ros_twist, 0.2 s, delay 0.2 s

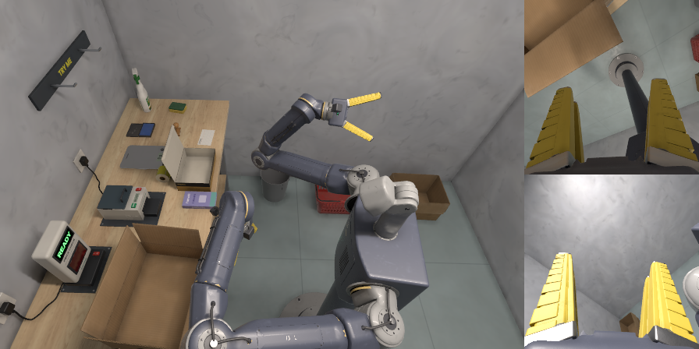R 47 -355 585, -99 13 7, 3 65 -76, 110. L 446 28 294, 0 0 -100, -35 -94 0, 110. Camera 314 489 1254, 8 -63 -77, -99 -15 1

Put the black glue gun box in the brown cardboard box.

right_twist: {linear: {x: 0.116, y: 0.172, z: 0.064}, angular: {x: -0.22, y: 0.50, z: -0.43}}
right_gripper: {position: 0.107}
left_twist: {linear: {x: 0.000, y: 0.000, z: 0.000}, angular: {x: 0.00, y: 0.00, z: 0.00}}
left_gripper: {position: 0.110}
